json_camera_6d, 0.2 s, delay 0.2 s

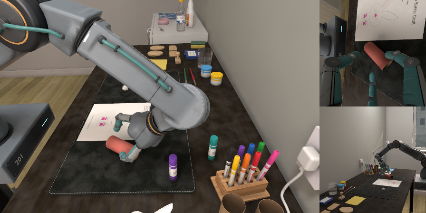R -91 94 568, -56 37 74, 63 77 9, 67, tips 0 -42 147, 36 21 147, -36 21 147. Camera 480, -5 -81 -58
{"arm": {"position": [-0.091, 0.094, 0.568], "rotation": [0.541, -0.512, 0.667, 0.627, 0.774, 0.086], "gripper": 0.067, "thumb": [0.000, -0.042, 0.147], "index": [0.036, 0.021, 0.147], "middle": [-0.036, 0.021, 0.147]}}

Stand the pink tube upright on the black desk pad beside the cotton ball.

{"arm": {"position": [-0.107, 0.115, 0.597], "rotation": [0.551, -0.509, 0.661, 0.621, 0.779, 0.081], "gripper": 0.068, "thumb": [0.000, -0.042, 0.147], "index": [0.037, 0.021, 0.147], "middle": [-0.037, 0.021, 0.146]}}
